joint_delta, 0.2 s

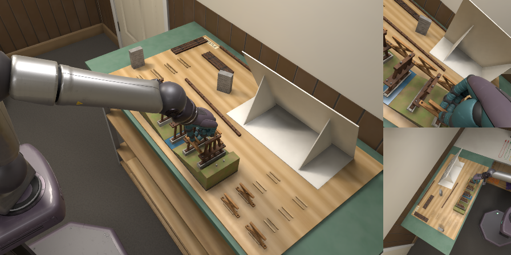R joints 49 22 31 98 6 35 -29, 542 -156 166, -10 3 -99, 99 5 -10, 2, tips 15 38 125, 21 55 125, 5 54 123, -10 40 66, -21 39 59. Torso joints 600. Base. Camera 193 -633 861, 39 55 -74, 82 -58 0

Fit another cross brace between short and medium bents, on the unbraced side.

R497506498503498492500499t500508498i500495498m500496498r500500500l500500500 B500500500
